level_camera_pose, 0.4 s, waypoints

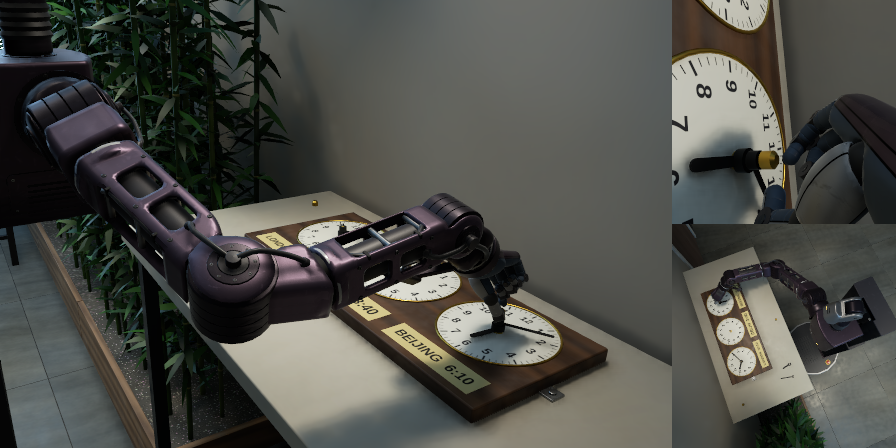R 245 413 754, 48 87 -11, 32 -6 94, 10, tips 15 23 91, 14 55 92, 5 36 62, -8 34 56, -18 33 50. Base. Camera 474, 1 36 93, 100 -3 0
R561603438548587489532494594010t500500500i500500500m500500500r500500500l500500500 B500500500

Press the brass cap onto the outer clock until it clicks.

R561607438548587489532494595010t501500500r500501499
